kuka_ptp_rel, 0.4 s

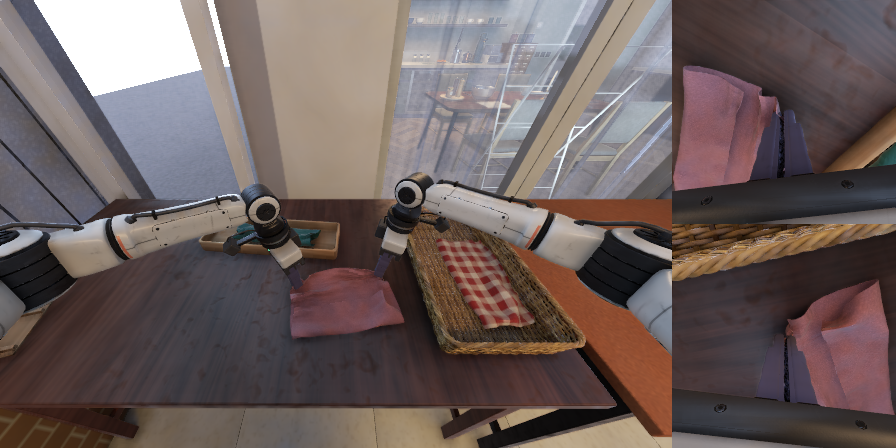R joints 77 28 -84 76 85 -81 -22, 542 -120 41, 0 15 -99, -94 34 5, 2. L joints 78 30 -88 88 82 -78 4, 508 104 39, 3 -14 -99, 80 60 -6, 3. Torso joints 355. Base. Head 0 40. Camera 155 0 534, 77 0 -64, 0 -100 0

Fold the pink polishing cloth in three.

R: PTP_REL {A1 -0.96, A2 8.98, A3 3.22, A4 11.52, A5 5.70, A6 0.54, A7 -28.69}
R: GRIP(0.0)
L: PTP_REL {A1 -0.52, A2 7.92, A3 2.45, A4 12.79, A5 2.77, A6 3.36, A7 -25.84}
L: GRIP(4.1)
SET_torso({t1 -1.0})
